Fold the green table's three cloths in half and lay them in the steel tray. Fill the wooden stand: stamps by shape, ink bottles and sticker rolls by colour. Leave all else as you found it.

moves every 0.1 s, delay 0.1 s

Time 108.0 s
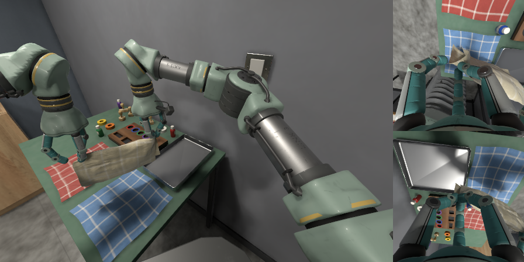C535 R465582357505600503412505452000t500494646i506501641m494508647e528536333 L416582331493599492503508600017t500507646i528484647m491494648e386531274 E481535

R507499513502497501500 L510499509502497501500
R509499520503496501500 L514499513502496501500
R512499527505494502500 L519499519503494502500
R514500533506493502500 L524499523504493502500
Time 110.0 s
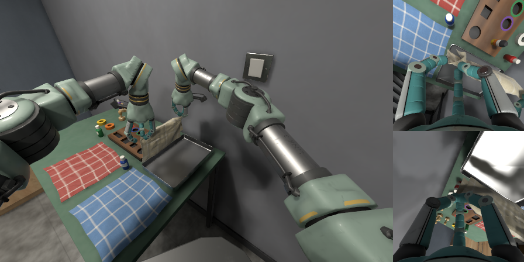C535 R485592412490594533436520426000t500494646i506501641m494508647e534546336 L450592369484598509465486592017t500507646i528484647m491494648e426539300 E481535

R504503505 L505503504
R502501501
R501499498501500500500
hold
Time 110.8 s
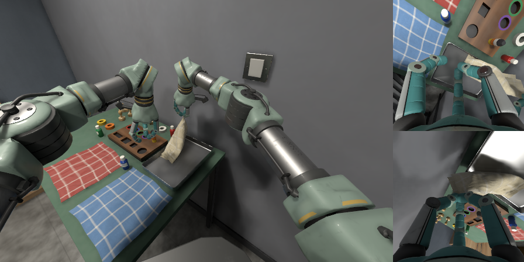C535 R486593415489593536438522425000t500494646i506501641m494508647e533548337 L452593371483598510463484592016t500507646i528484647m492495647e431541301 E481535

R499499495 L498499497
R498499495 L497499496
R499499495
hold
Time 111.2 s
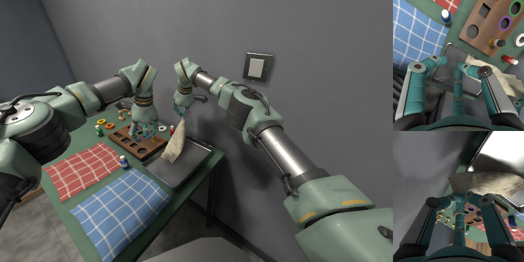C535 R485594415489593536438521425000t500494646i506501641m494508647e533548337 L451593370483598510463484592016t500507646i528484647m492495647e430541301 E481535

hold
hold
hold
hold
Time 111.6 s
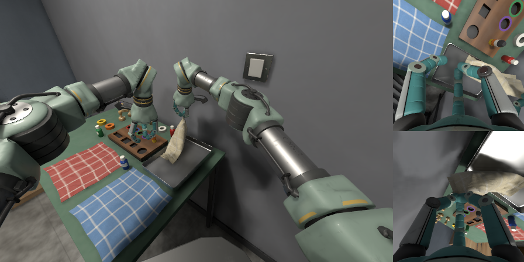C535 R485594415489593536438521425000t500494646i506501641m494508647e534548337 L451593370483598510463484592016t500507646i528484647m492495647e429541301 E481535

R500498497
hold
R502496495499500500500
R505495492
R510491487498500500500
R514489484497500499500
R517486482496500499500
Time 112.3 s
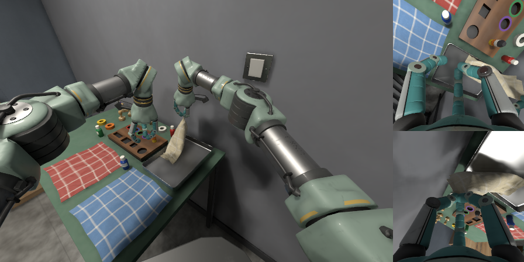C535 R487592412489593534438520424000t500494646i506501641m494508647e539547337 L451593370483598510463484592016t500507646i528484647m492495647e430541301 E481535

R518485481496500499500
R518485480496500499500
R518485480496500499500
R518485480496500498500
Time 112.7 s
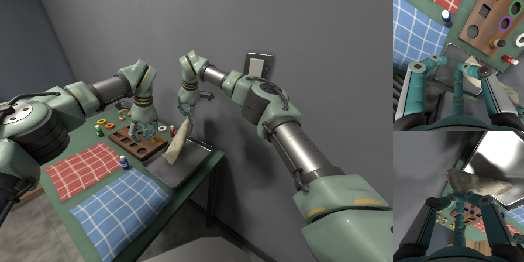C535 R492588407490595531438518424000t500494646i506501641m494508647e545544338 L451593370483598510463484592016t500507646i528484647m492495647e429541301 E481535

R518485481495500498500
R517486481495499498500
R516486483496500499500
R512489485497500499500
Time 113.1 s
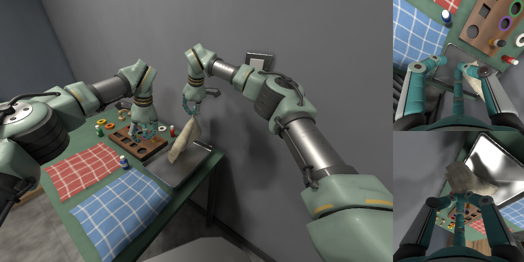C535 R498584402492596526438515423000t500494646i506501641m494508647e552541337 L451593370483598510463484592016t500507646i528484647m492495647e429541301 E481535

R509491489
R505495493
R502497496499500500500
hold
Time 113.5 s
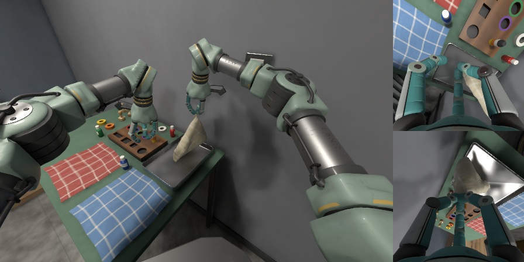C535 R502581398492597523438514423000t500494646i506501641m494508647e557539336 L451593370483598510463484592016t500507646i528484647m492495647e429541301 E481535

hold
hold
hold
hold
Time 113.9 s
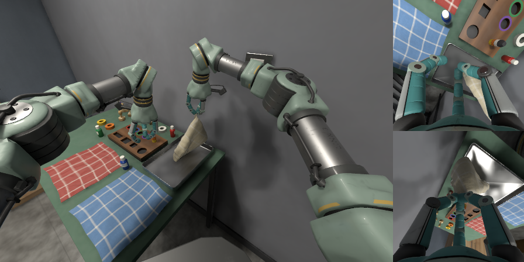C535 R502581398492597523438513422000t500494646i506501641m494508647e557538336 L451593370483598510463484592016t500507646i528484647m492495647e429541301 E481535

R500498499
hold
hold
hold
